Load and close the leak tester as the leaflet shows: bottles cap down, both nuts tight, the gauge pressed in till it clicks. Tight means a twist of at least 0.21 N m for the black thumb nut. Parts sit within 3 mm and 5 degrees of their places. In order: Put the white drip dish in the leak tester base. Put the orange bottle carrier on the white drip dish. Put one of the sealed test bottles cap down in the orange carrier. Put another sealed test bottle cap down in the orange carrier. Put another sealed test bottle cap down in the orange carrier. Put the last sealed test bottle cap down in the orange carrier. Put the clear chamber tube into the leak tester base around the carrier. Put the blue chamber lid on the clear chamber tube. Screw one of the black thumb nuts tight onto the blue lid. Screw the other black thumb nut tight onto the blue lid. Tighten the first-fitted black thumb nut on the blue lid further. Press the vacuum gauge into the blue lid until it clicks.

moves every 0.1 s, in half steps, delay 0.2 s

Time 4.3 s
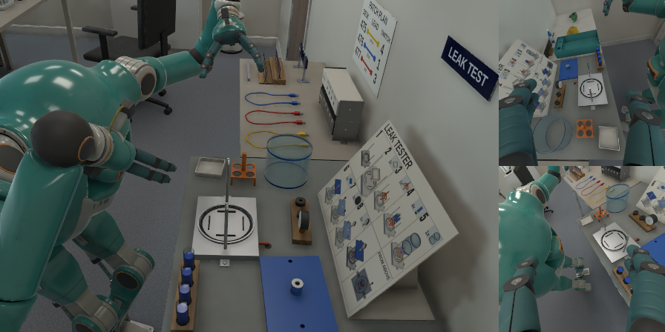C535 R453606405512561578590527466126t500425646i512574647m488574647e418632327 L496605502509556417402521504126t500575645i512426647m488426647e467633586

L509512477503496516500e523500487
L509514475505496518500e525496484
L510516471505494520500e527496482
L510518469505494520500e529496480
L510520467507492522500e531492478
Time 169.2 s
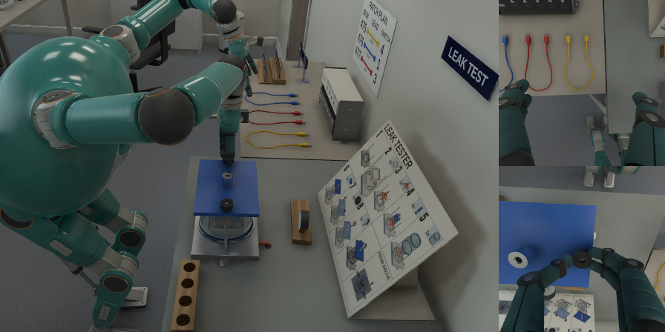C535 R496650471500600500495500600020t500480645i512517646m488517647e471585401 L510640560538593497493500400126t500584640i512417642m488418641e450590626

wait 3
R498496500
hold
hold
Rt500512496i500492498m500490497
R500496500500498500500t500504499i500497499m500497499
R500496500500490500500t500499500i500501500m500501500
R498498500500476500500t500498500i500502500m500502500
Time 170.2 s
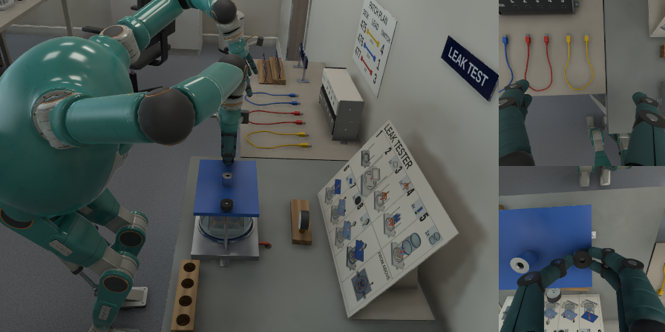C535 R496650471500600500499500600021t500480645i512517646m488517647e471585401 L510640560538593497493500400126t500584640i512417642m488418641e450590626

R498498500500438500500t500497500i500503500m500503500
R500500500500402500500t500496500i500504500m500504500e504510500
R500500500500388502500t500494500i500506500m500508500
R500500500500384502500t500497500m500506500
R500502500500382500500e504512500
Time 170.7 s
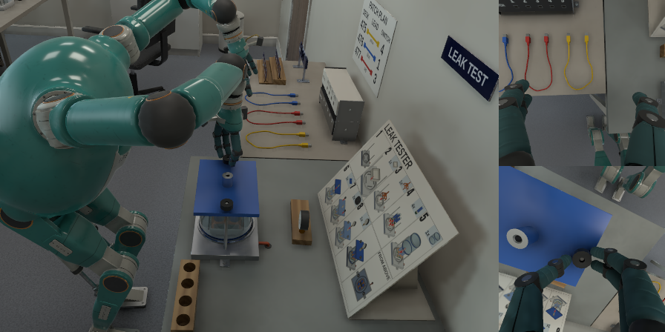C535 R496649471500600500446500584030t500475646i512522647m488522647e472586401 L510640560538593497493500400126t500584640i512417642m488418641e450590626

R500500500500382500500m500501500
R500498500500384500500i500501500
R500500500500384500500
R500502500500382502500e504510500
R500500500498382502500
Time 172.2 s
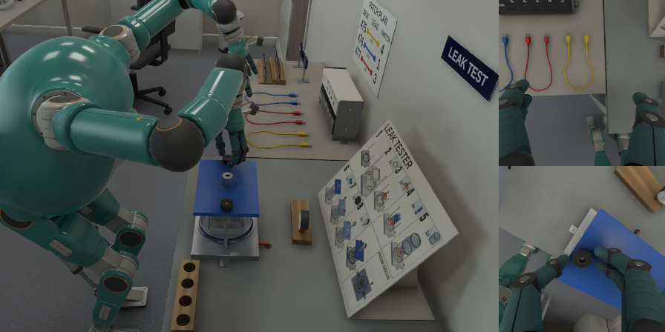C535 R496649471500600500569500427037t500472646i512526647m488526647e475597400 L510640560538593497493500400126t500584640i512417642m488418641e450590626

R500500500500384502500e502510498
R500500500500384502500
R500500500500384500500
R500500500500384500500e504510502
R500500500498384500500
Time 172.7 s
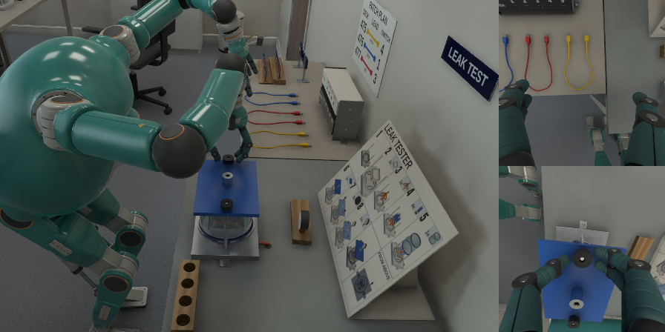C535 R496649471500600500596500528037t500472646i512526647m488526647e476601400 L510640560538593497493500400126t500584640i512417642m488418641e450590626

R500500500500392502500
R500502500500432502500
R502500500500476500500
R500500500
hold
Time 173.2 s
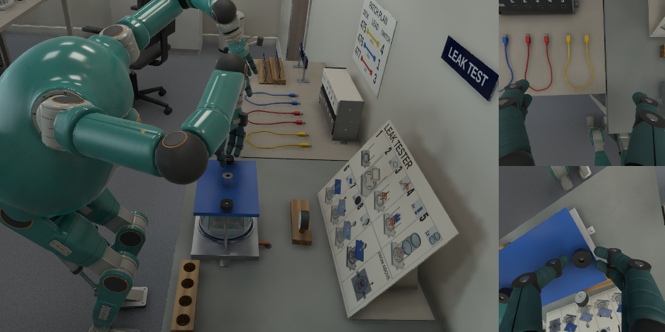C535 R496649471500600500542500591037t500472646i512526647m488526647e477604400 L510640560538593497493500400126t500584640i512417642m488418641e450590626

hold
hold
hold
R500502500
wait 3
Rt500506500i500495500m500494500
R500502500
R500502498500502500500t500506500i500495500m500494500
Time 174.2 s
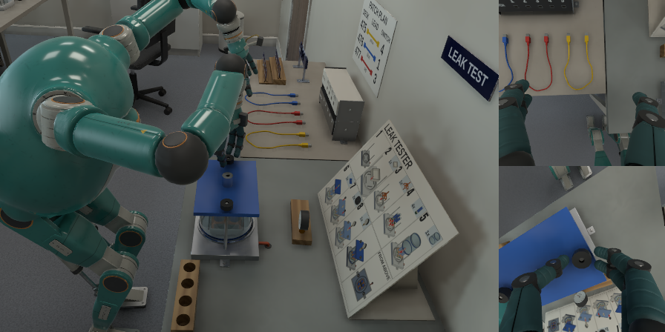C535 R496649471500600500542500591037t500472646i512526647m488526647e477605400 L510640560538593497493500400126t500584640i512417642m488418641e450590626

R500500498500506500500t500505500i500495500m500494500
R500500500500512500500t500502499i500499500m500498499
R500500502500522500500t500507498i500496499m500495498
R500500502500558500500t500513495i500492497m500491496e498486500
R500500500500596498500t500516493i500490496m500488496
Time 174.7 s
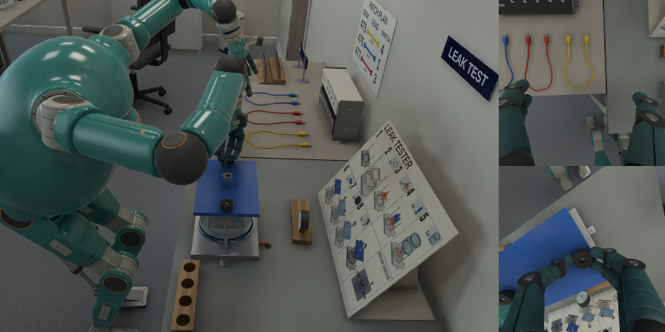C535 R496650471500600500546500589024t500479646i512520647m488519647e477605400 L510640560538593497493500400126t500584640i512417642m488418641e450590626

R500498500500612498500m500489496
R502498502500618498500t500516494i500489497m500488496
R502498502500616500500e496484500
R502498500500616498500
R502498500500616498500
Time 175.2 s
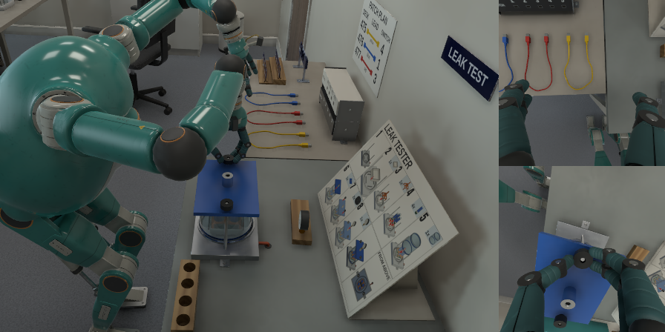C535 R495650471500600500594500535020t500481645i512518646m488518646e476602400 L510640560538593497493500400126t500584640i512417642m488418641e449590626

R502498500500618498500e496486498
R502498498500618498500
R500498498500616498500
R500498498500616498500e494482498
R500498498500618500500
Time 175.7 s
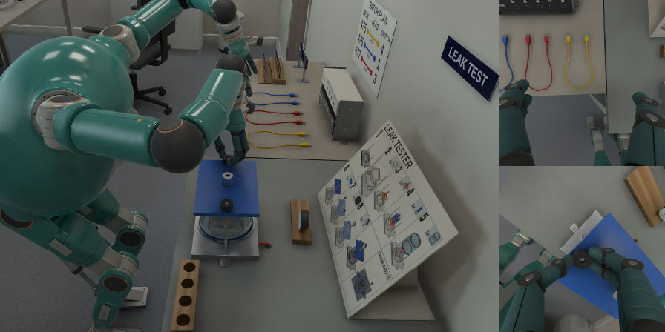C535 R496650472500600500566500424020t500480645i512518646m488518646e476598400 L510640560538592497493500400126t500584640i512417642m488418641e450590626

R500498498500618500500
R500498498500616498500e494482498
R500498498500618498500
R498498498500618500500
R498498498500616500500
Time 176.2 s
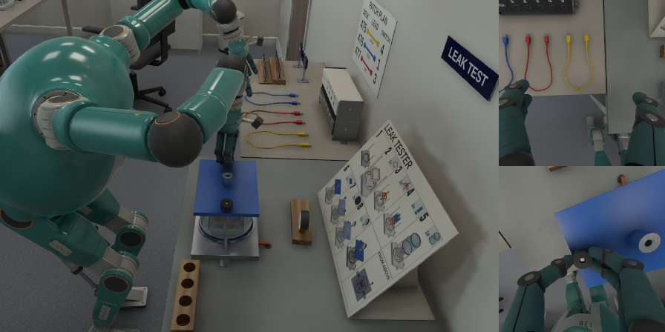C535 R496650472500600500462500407020t500480645i512517646m488518646e474594400 L510640560538593497493500400126t500584640i512417642m488418641e450590626

R498498498500618500500e494482502
R498498498500616500500
R498498498500618500500
R498498498500616500500e494482502
R498498500500616498500
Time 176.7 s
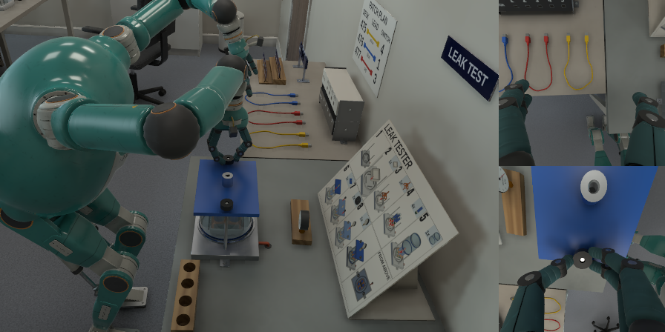C535 R496650471500600500400500492020t500480645i512517646m488518646e473591400 L510640560538593497493500400126t500584640i512417642m488418641e450590626

R498498500498616498500
R498498500500616500500
R498498500500618500500e494482502
R498498500500608498500
R498498500500568498500
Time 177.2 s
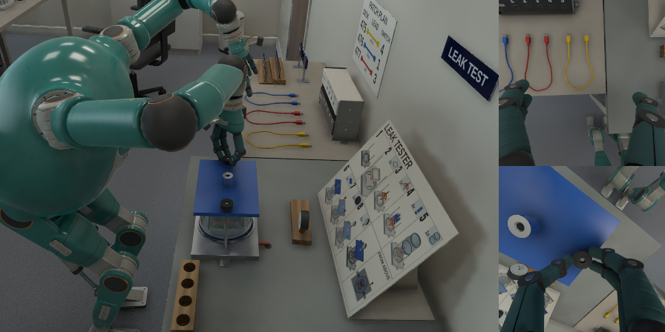C535 R496650471500600500448500586020t500480645i512517646m488518646e472587401 L510640560538593497493500400126t500584640i512417642m488418641e450590626

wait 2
R500498500500500500500
Rt500512496i500492497m500492498
Rt500504499i500497499m500497499
R500498500500498500500t500499500i500501500m500501500
R500498500500490500500t500498500i500502500m500502500
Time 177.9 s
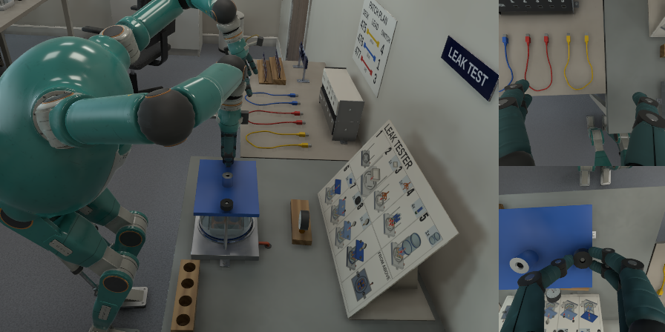C535 R496650471500600500498500600021t500480645i512518646m488518646e471585401 L510640560538593497493500400126t500584640i512417642m488418641e450590626

R500498500500474502500t500497500i500503500m500503500
R500498500500438502500t500496500i500504500m500504500
R498500502500402500500t500495500i500506500m500505500
R500502500500388500500e504510500
R500502500500384500500m500503500
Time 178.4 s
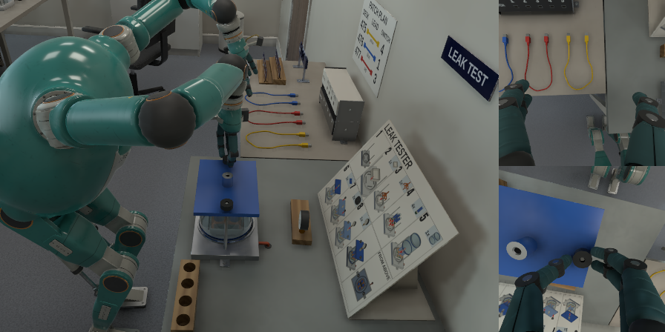C535 R496649471500600500464500593029t500476646i512522647m488522647e472586401 L510640560538593497493500400126t500584640i512417642m488418641e450590626

R500500500500384502500
R500500500498384502500
R500500500500382500500e504512500
R500500500500384500500
R500500500500384502500
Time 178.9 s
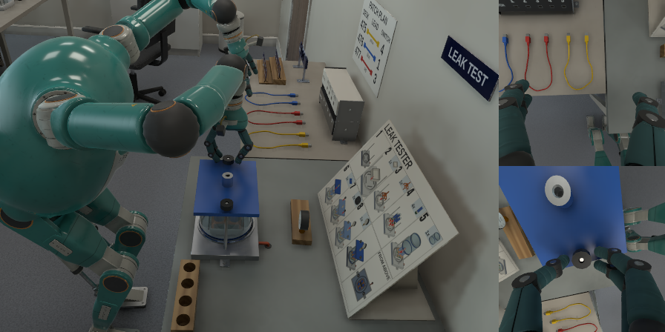C535 R496650471500600500401500510036t500473646i512526647m488526647e473590400 L510640560538593497493500400126t500584640i512417642m488418641e450590626

R500500500500382502500e504510502
R500500500500382500500
R500500500500384500500
R500500500500382502500
R500500500500384502500e502508500
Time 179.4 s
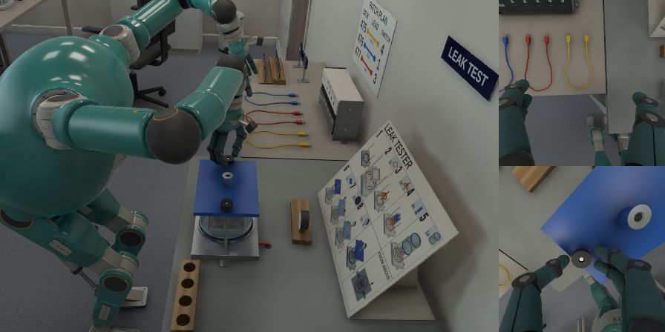C535 R496650471500600500446500416036t500473646i512526647m488526647e474593400 L510640560538593497493500400126t500584640i512417642m488418641e450590626

R500500500500384500500
R500500500500384500500
R500500500500384502500
R500500500500384502500e504510504
R500500500500382500500
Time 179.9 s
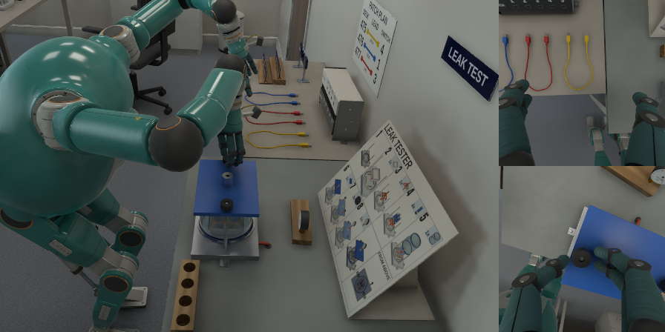C535 R496650471500600500551500414036t500473646i512526647m488526647e475597400 L510640560538593497493500400126t500584640i512417642m488418641e450590626

R500500500500384500500
R500500500500382502500
R500500500500384502500e502506502
R500500500500384500500
R500500500500384500500
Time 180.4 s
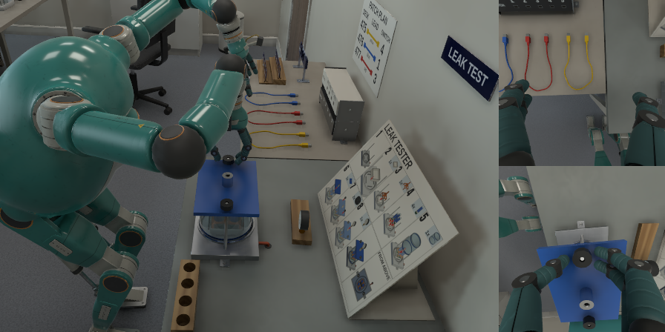C535 R496650471500600500600500508036t500473646i512526647m488526647e476601400 L510640560538593497493500400126t500584640i512417642m488418641e450590626

R500502500500382502500
R500500500500390502500
R500500502500432500500
R500500500
hold
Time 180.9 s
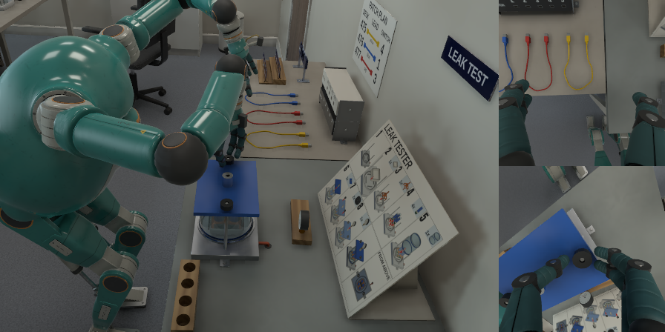C535 R496650471500600500544500590036t500473646i512526647m488526647e477605400 L510640560538593497493500400126t500584640i512417642m488418641e450590626

R500500500500500500500
R500500500
Rt500505500i500496500m500495500
Rt500506500i500495500
R502500500500502500500i500495500m500495500
R502500500500504500500t500506500i500495500m500495500
R500500500500504500500t500501500i500495500m500496500
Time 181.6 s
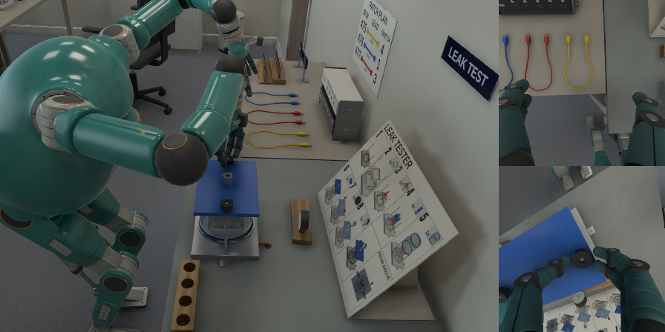C535 R496650471500600500540500591030t500476646i512523647m488523647e477605400 L510640560538593497493500400126t500584640i512417642m488418641e450590626

R500500500500510500500t500505498i500498499m500498499
R500500500500522500500t500510496i500495498m500494498e498488500
R500500500500560500500t500516493i500491496m500490496
R500498502500598498500t500516494i500490497m500490496
R500498502500614498500t500516494i500489496m500489496
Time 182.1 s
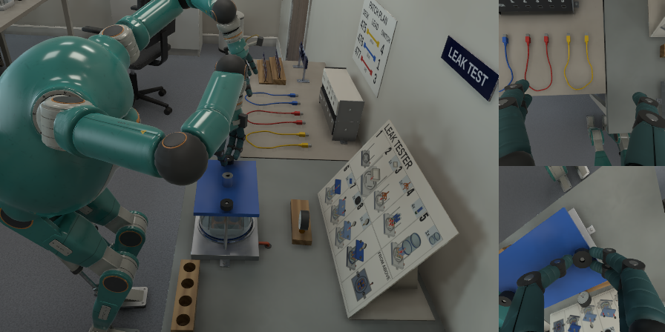C535 R496650471500600500549500587022t500479645i512519646m488519646e477604400 L510640560538593497493500400126t500584640i512417642m488418641e450590626

R502498502500616498500e496484500
R502498500500618500500
R502498500500618500500i500490497
R502498500500618498500e496486498
R502498500500616498500
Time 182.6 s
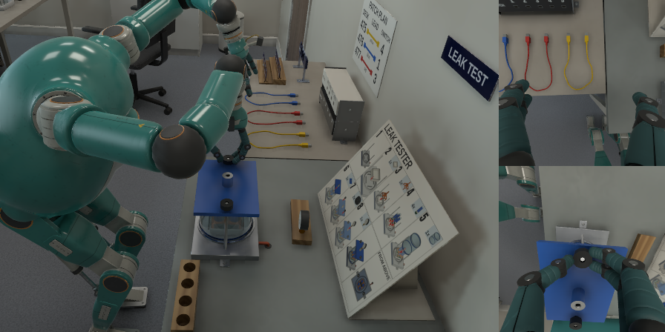C535 R496650471500600499599500515020t500480645i512518646m488518646e476601400 L510640560538593497493500400126t500584640i512417642m488418641e450590626

R502498500500616498500e494482496
R502498498500616498500
R502498498500618498500
R502498498500618498500
R502498498500618500500e494480500
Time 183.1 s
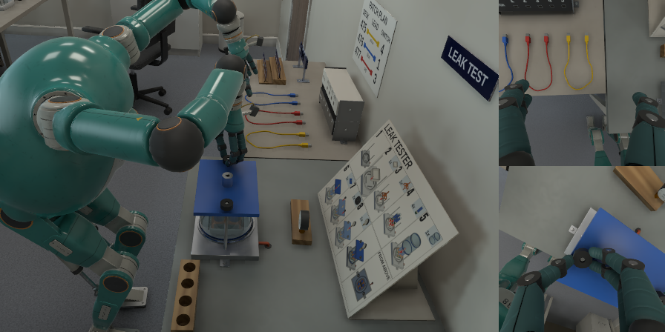C535 R496650472500600500558500418020t500480645i512518646m488518646e475597400 L510640560538593497493500400126t500584640i512417642m488418641e450590626

R500498498500618500500
R500498498500616498500
R500498496500618498500
R500498496500618500500e496486502
R498498498500616500500
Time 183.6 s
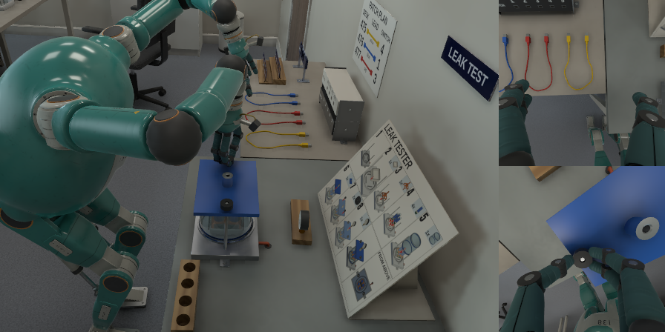C535 R496650472500600500453500412020t500480645i512518646m488518646e474594400 L510640560538593497493500400126t500584640i512417642m488418641e450590626

R498498498500616500500e494482502
R498498498500618500500
R498496498498616500500
R498496498500618500500e494482502
R498498498500618498500
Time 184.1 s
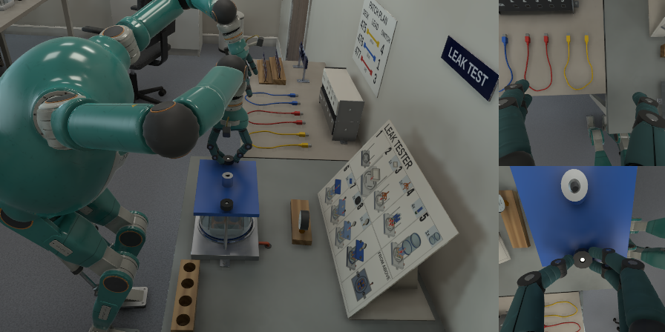C535 R496650471500600500401500514020t500480645i512518646m488518646e473590400 L510640560538593497493500400126t500584640i512417642m488418641e450590626

R498496500500616498500
R498496500500616500500
R498498500500608500500e494482502
R498496500500570500500
hold
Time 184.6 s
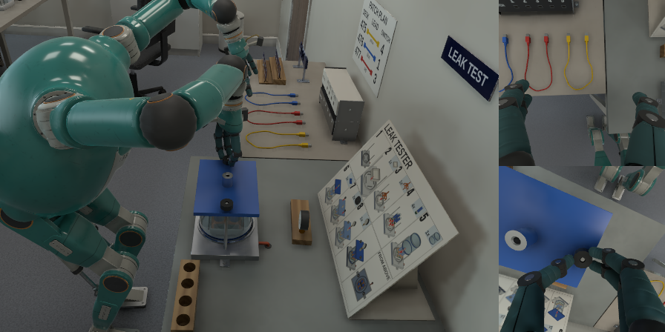C535 R496650471500600500468500595020t500481645i512518646m488518646e472587401 L510640560538593497493500400126t500584640i512417642m488418641e450590626

R500498500500504500500
hold
Rt500511496i500492497m500492497
Rt500504499i500497499m500497499
R498496500500498500500t500499500i500501500m500501500
R498498500500488500500t500498500i500502500m500502500
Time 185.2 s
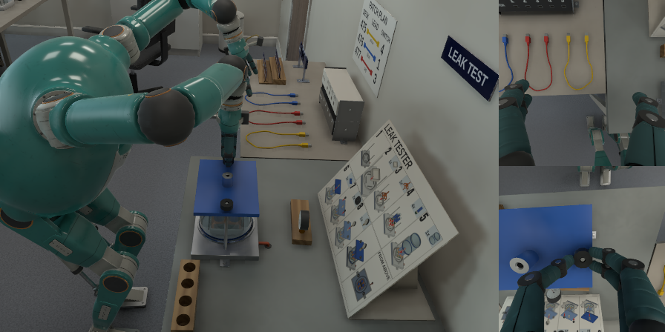C535 R496650471500600500499500600021t500480645i512518646m488518646e471585401 L510640560538593497493500400126t500584640i512417642m488418641e450590626

R500498500500474500500t500497500i500503500m500503500
R500500500500438500500t500496500i500504500m500504500
R500500500500402500500t500495500i500505500m500505500
R500500500500388502500t500497500i500504500e504510500
R500500500500384502500t500498500i500503500m500503500
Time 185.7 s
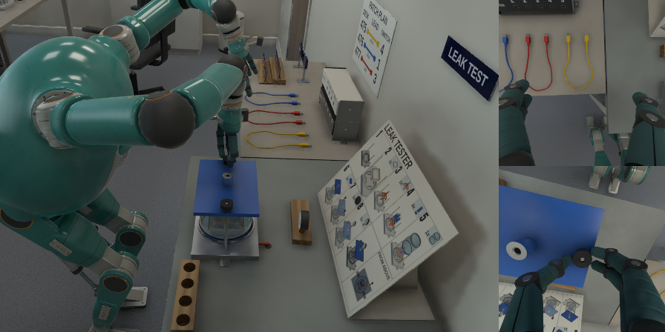C535 R496650471500600500473500596028t500476646i512522646m488521646e472586401 L510640560538593497493500400126t500584640i512417642m488418641e450590626

R500500502500382500500
R500500500500382500500
R500500500500384500500e504512500
R500500500500384502500
R500500500498382502500
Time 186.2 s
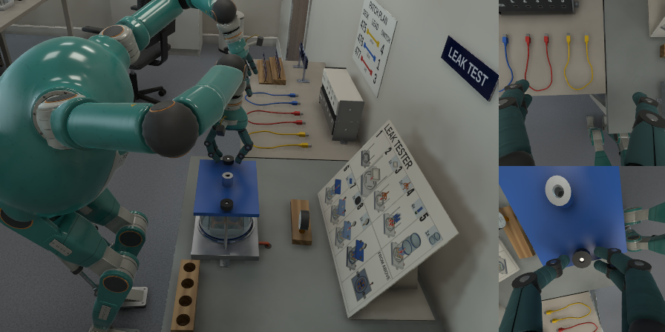C535 R496650471500600500401500511036t500473646i512526646m488526646e473590400 L510640560538593497493500400126t500584640i512417642m488418641e450590626

R500500500500384500500e504510502
R500500500500384500500
R500500500500384500500
R500502500500382502500
R500500500500382502500e502508500
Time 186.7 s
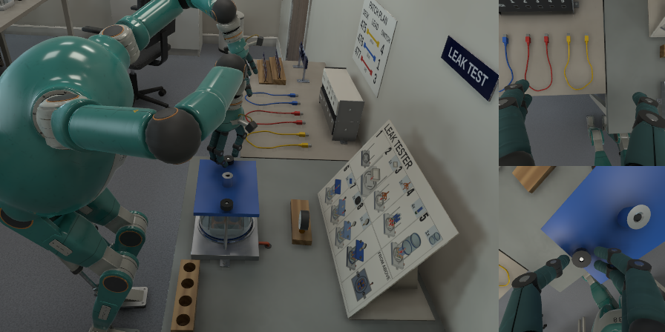C535 R496650471500600499446500416036t500473646i512526646m488526646e474593400 L510640560538593497493500400126t500584640i512417642m488418641e449590626

R500500500500382502500
R500500500500384500500
R500500500500384500500
R500500500500382502500
R500500500500384502500e502508500
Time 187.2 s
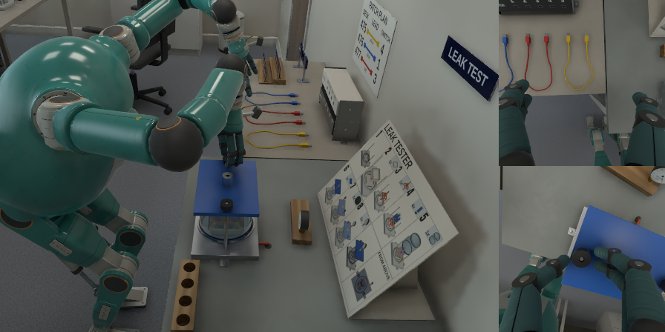C535 R496650471500600500551500414036t500473646i512526646m488526646e475597400 L510640560538593497493500400126t500584640i512417642m488418641e450590626

R500500500500386500500
R500500500500384500500
R500500500500382502500
R500500500500384502500e502510502
R500500500500384500500
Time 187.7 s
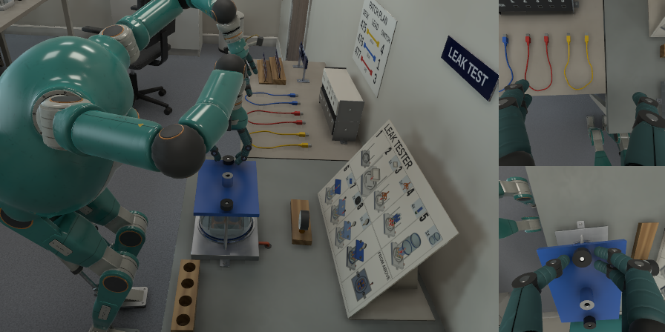C535 R496650471500600500600500496036t500473646i512526646m488526646e476601400 L510640560538593497493500400126t500584640i512417642m488418641e450590626

R500500500500382500500
R500500500500390500500
R500500500500434500500
R500500500498478500500e500494500
hold
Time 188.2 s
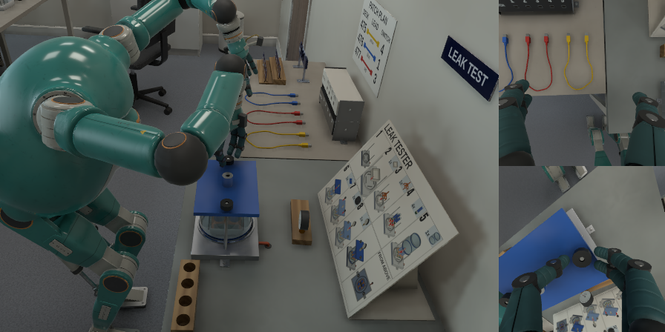C535 R496650471500600500545500589036t500473646i512526646m488526646e477605400 L510640560538593497493500400126t500584640i512417642m488418641e450590626

hold
R500502500t500505500i500496500m500496500
Rt500512500i500488500m500489500
R500502500500502500500t500509500i500492500m500492500
R500502500500504500500t500510497i500493498m500493498
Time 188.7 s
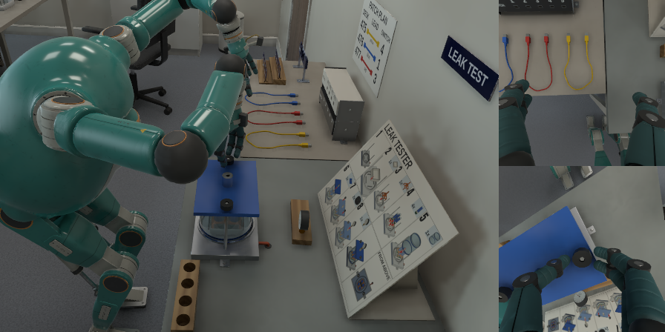C535 R496650471500600499541500591032t500475646i512524646m488524646e477604400 L510640560538593497493500400126t500584640i512417642m488418641e450590626

R500502502500508500500t500522489i500485494m500486494
R500500502500518500500t500534479i500474488m500475488
R500500502502552500500t500536477i500473486m500473487
R500498502502590500500t500537476i500470485m500471486
R502498502500606498500t500537477e500488500
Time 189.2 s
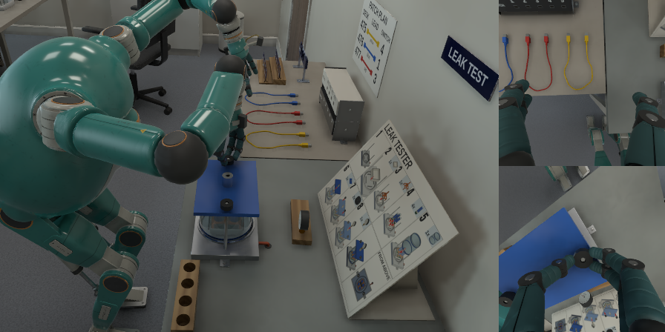C535 R496650471500600499548501588019t500481645i512518646m488518645e477604400 L510640560538593497493500400126t500584640i512417642m488418641e450590626

R502498502500608498500
R502498502500608498500e496486498
R502498502500610500500
R504498502500610500500e496484498
R504498500500610498500
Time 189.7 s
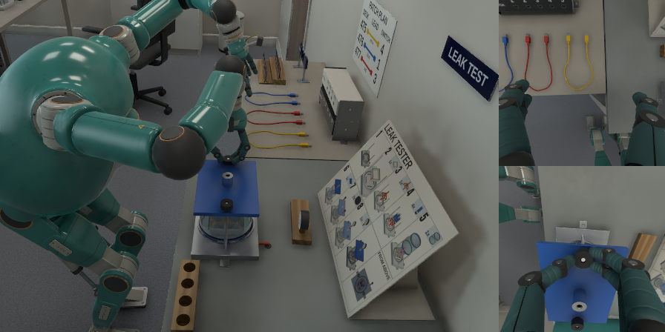C535 R495650471500600500600500503018t500482644i512518646m488518645e476602400 L510640560538593497493500400126t500584640i512417642m488418641e450590626

R504498500500610498500
R504498498500610498500
R502498498500608498500e494480498
R502498498500610498500
R502498496500610498500
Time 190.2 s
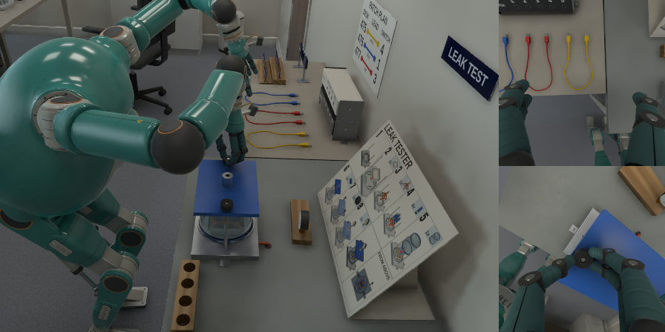C535 R495650472500600500563500422018t500482644i512518646m488518645e476599400 L510640560538593497493500400126t500584640i512417642m488418641e450591626

R502498496500608500500
R500498496500608500500e494484498
R500498496500606498500
R498498496498592498500
R498496496500576500500
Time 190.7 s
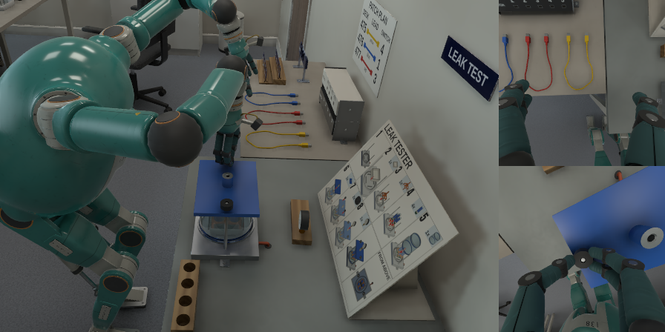C535 R496650472500600500456500410018t500482644i512518646m488518645e475595400 L510640560538593497493500400126t500584640i512417642m488418641e450590626

R498498496500560500500
R498498496500548500500
R496496496500542500500e496488502
R496496496500542500500
R496498498500542500500
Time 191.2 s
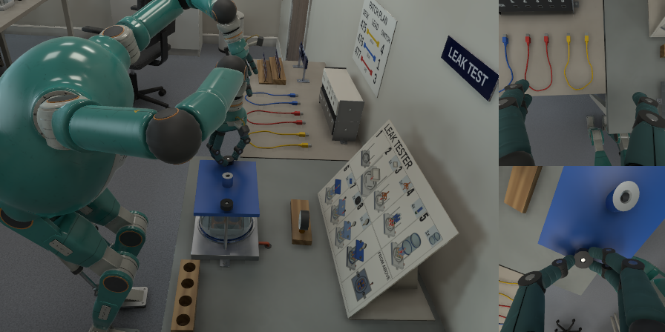C535 R496650472500600500413500451018t500482644i512518646m488518645e474593400 L510640560538593497493500400126t500584640i512417642m488418641e450590626

R496498498498542500500
R496496498498542500500
R496496498500542500500
R496496498500542500500
R496496498500542500500
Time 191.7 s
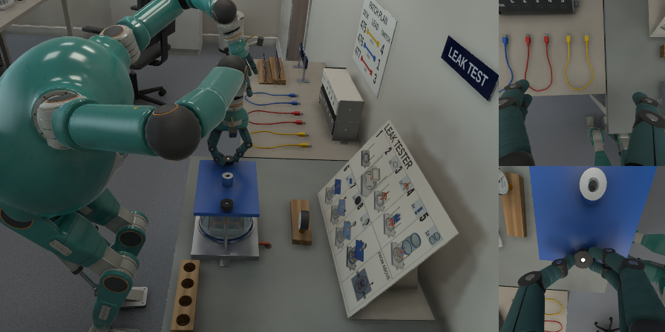C535 R496650472500600500401500488018t500482644i512518646m488518645e474592400 L510640560538593497493500400126t500584640i512417642m488418641e450590626

R496498498500542500500e496488502
R496496498500540500500
R496496500500532500500
R496498500500522500500
R496496500500516500500t500536478
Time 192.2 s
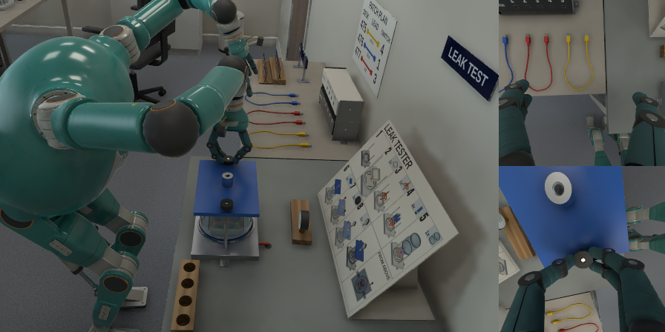C535 R496650471500600500403500525018t500482644i512517646m488518645e473590400 L510640560538593497493500400126t500584640i512417642m488418641e450590626

R496496500500514500500
R496496500500514500500
R496496500500516500500
R496496500500516500500
R496496500500516500500
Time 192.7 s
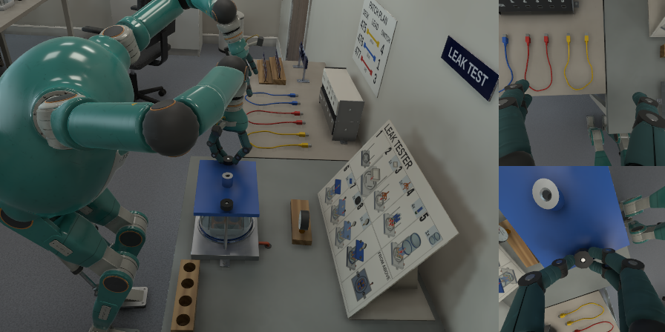C535 R496650471500600500408500538018t500482644i512517646m488518645e473590400 L510640560538593497493500400126t500584640i512417642m488418641e450590626

R496496500500516500500
R496496500500514500500
R496496500500514500500
R496496500500516500500
R496496500500516500500
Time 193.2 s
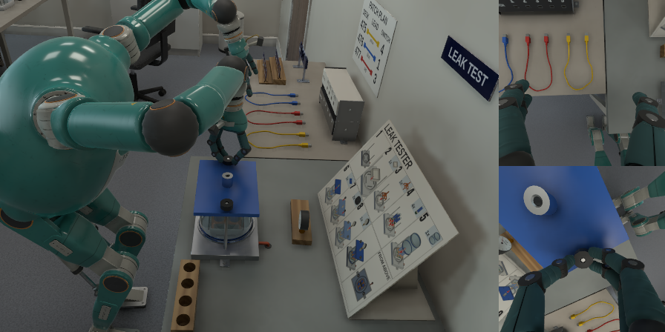C535 R496650471500600500413500550018t500482644i512517646m488518645e473589400 L510640560538593497493500400126t500584640i512417642m488418641e450590626

R498500500500498500500
hold
hold
hold
hold
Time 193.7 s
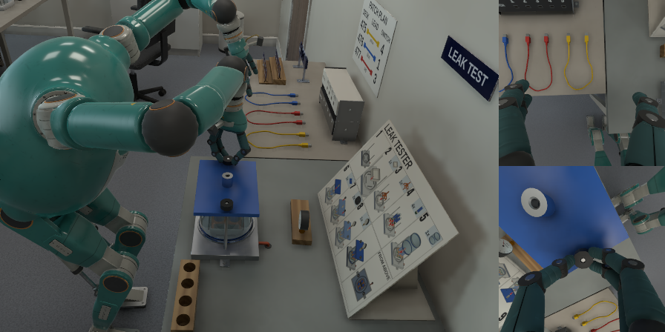C535 R496650471500600500415500552018t500482644i512517646m488518645e473590400 L510640560538593497493500400126t500584640i512417642m488418641e450590626

hold
Rt500528485i500477490m500477490
Rt500510496i500492497m500492497
Rt500499500i500501500m500501500
Rt500498500i500502500m500502500
R500500500t500498500i500503500m500503500
Rt500497500i500504500m500504500
Rt500495500i500506500m500505500
Rm500504501
Ri500503501m500503501
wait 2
